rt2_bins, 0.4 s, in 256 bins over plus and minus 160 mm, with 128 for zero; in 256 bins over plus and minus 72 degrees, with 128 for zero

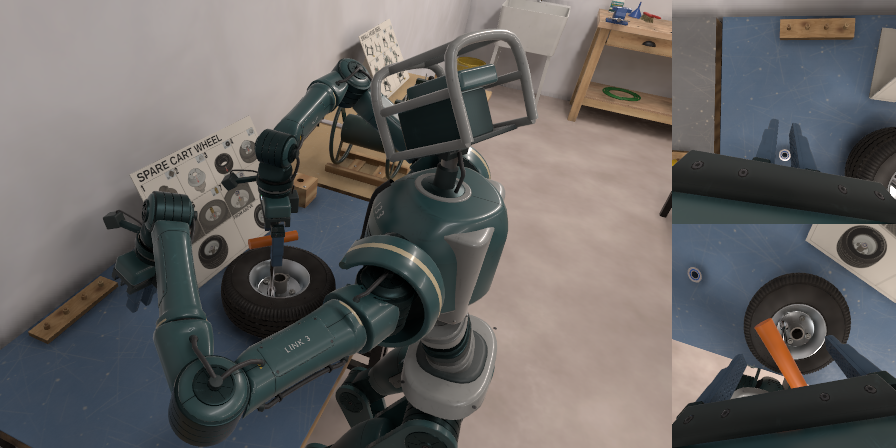R 322 86 209, 0 0 -100, 60 -80 0, 110. L 445 335 192, 32 9 -94, -16 -98 -14, 17. Base. Camera -83 836 844, 29 -78 -56, -91 -40 10

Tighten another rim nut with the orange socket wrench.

0 128 128 128 128 128 219 1 128 128 128 128 128 128 215 128 128 128
